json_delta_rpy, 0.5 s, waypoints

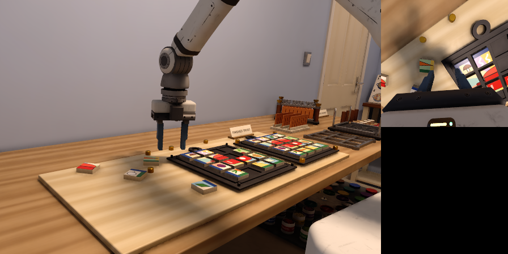R 650 74 65, 1 0 -100, -33 -94 0, 52. Base. Camera -15 506 292, 79 -58 -21, -58 -81 6

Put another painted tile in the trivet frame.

{"arm": {"position": {"x": 27.1, "y": 48.1, "z": -20.4}, "rotation": {"roll": 0.2, "pitch": 0.1, "yaw": -11.3}}}
